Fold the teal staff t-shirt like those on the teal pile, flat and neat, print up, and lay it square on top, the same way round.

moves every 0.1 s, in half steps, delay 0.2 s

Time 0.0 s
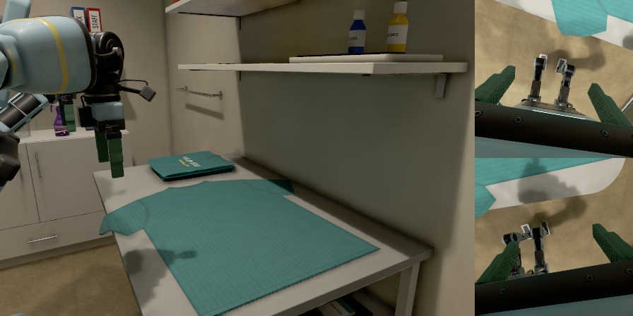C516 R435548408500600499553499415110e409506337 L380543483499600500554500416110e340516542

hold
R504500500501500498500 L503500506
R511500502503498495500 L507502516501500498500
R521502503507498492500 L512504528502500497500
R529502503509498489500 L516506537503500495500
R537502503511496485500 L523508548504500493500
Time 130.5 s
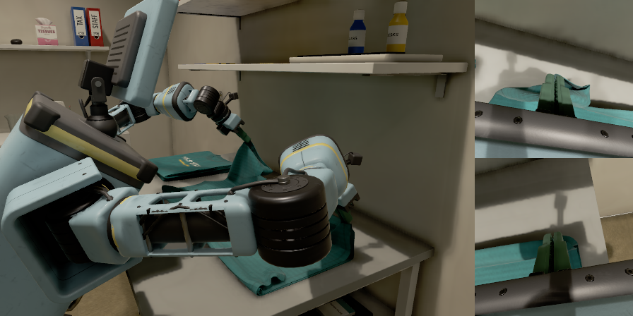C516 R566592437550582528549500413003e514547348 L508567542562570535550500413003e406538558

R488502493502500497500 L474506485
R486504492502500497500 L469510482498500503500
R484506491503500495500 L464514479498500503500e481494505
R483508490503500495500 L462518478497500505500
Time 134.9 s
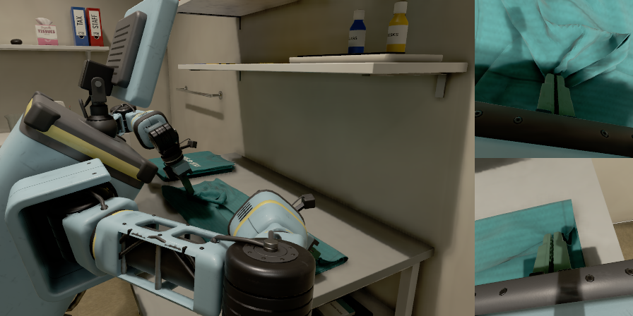C516 R545608424564567537549500413003e506559328 L458605514532593518550499413003e393548565

R497504498 L488496493494500510500
L490498494497500510500
L493500496498500508500
R500502500500500500500 L497500498498500503500
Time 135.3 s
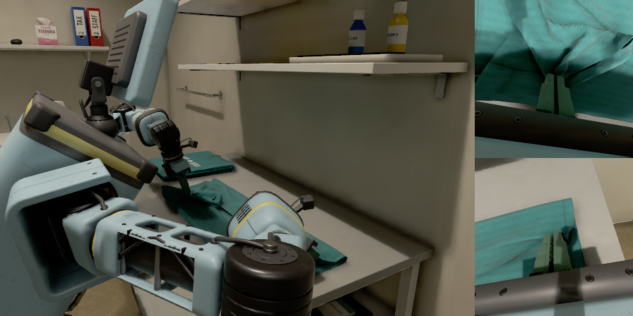C516 R545609424564567537549500413003e506559328 L455604513524596513550499413003e392547564

hold
hold
hold
hold
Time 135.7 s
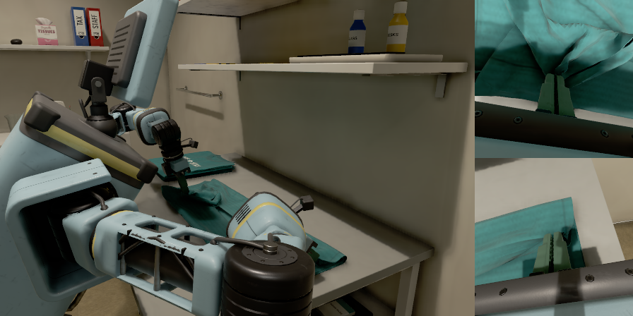C516 R545609423565567537549500413003e505559327 L454604512521597512550500413003e393547564

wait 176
L502506501
L503514502
L503518502
L503516502
hold
L502502501
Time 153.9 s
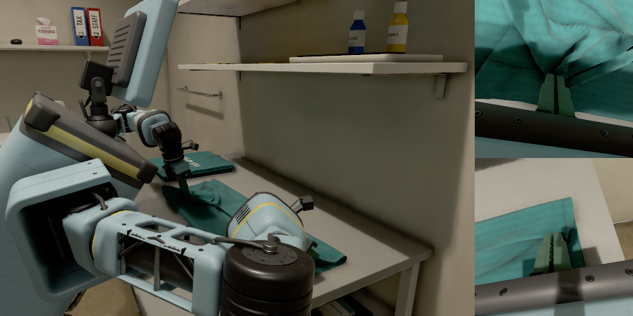C516 R545609423565567537549500413003e505559327 L455607513521597512550500413003e393549564

hold
hold
L500500500500500500535
L500498500
hold
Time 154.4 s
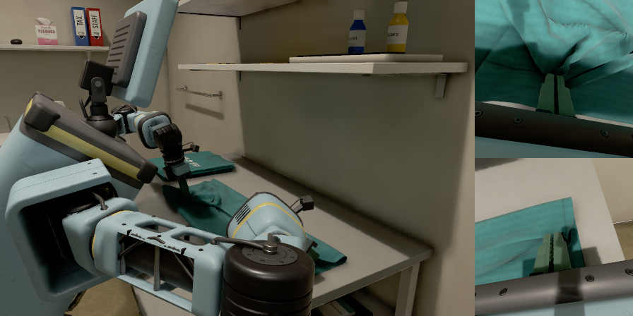C516 R545609423565567537549500413003e505559327 L455608513521597512550500413003e393549565

L500498500
L500498500
hold
hold
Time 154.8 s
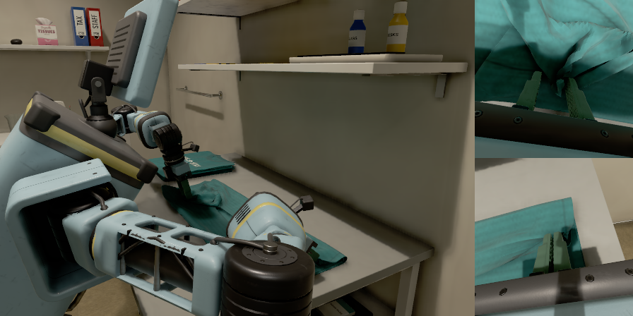C516 R545609423565567537549500413003e505559327 L455608513521597512550500413038e393549565

hold
hold
L500494500497500505500
L498486499494500510500e501488498
L499480497491500516500e507484495
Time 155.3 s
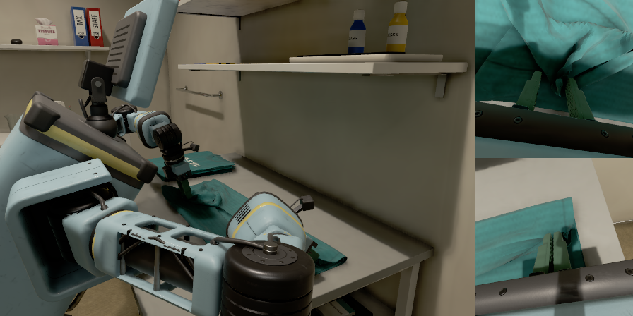C516 R544609423565567537549500413003e505559327 L455607513521597512550500413038e393549565

L499478497489500519500e510486494
L499480497488500521500
L501484498487500523500
L505484499486500524500
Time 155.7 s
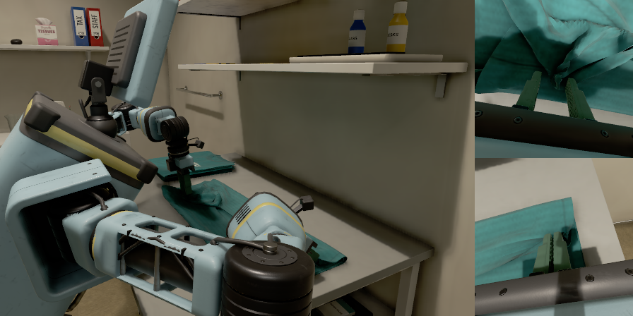C516 R544609423565567537549500413003e505560327 L455602513506600503550500413038e395546563

L507488500486500524500
L508490502486500524500
L510490503487500523500
L511492504489500524500
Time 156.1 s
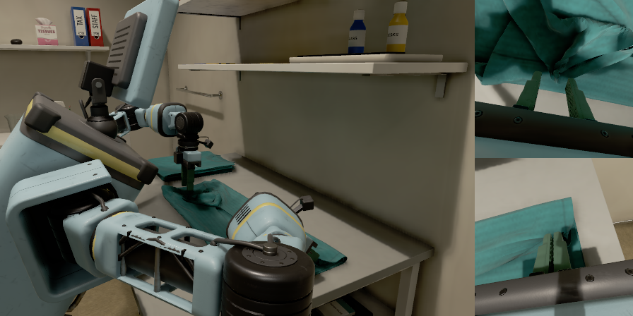C516 R545609423565567537549500413003e505560327 L456600512491599494550499413038e399546562

L513494505490500522500
L511496504490500517500
L508498502493500512500
L504500500
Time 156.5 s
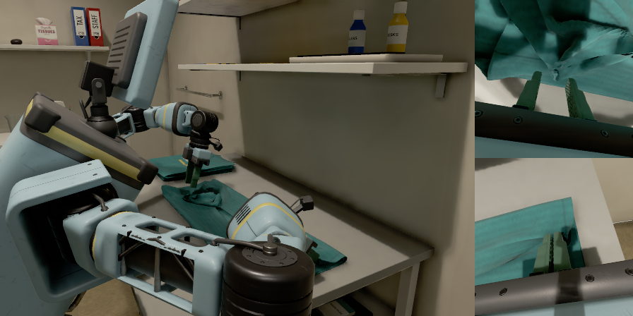C516 R545609423565567537549500413003e505560327 L459598514474595485550500413038e405547560

hold
hold
hold
L500500500498500503493
L499500497497500505500e504496498
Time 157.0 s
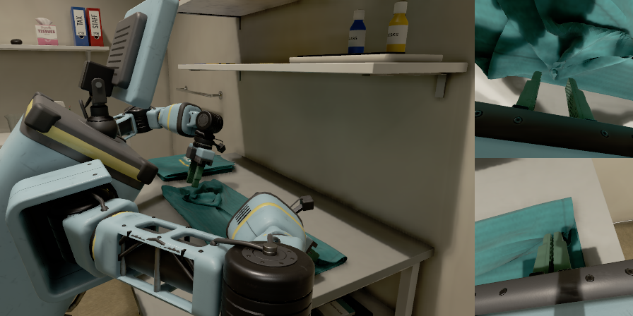C516 R544609423565567537549500413003e505560327 L459598514470594483550500413038e408548559

L500504496495500509500e510498494
L500508496493500512500
L499512495492500514500
R500500500 L498514496492500514500
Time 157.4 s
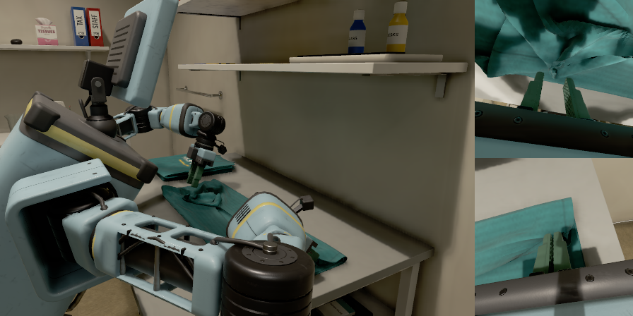C516 R544609423565567537549500413003e505559327 L459598513466592480550500413031e409547559

L498518496493500512500
L498520496493500512500
L496524495493500512500
L493528496493500512500
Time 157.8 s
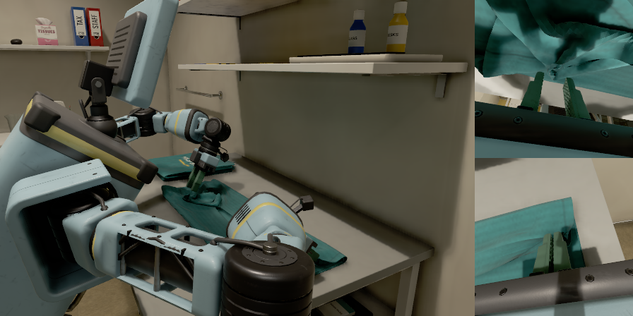C516 R544609423565567537549500413003e505559327 L459602512457587475550500413031e412550558

L493526496494500510500
L496520495496500507500
L499512497
hold
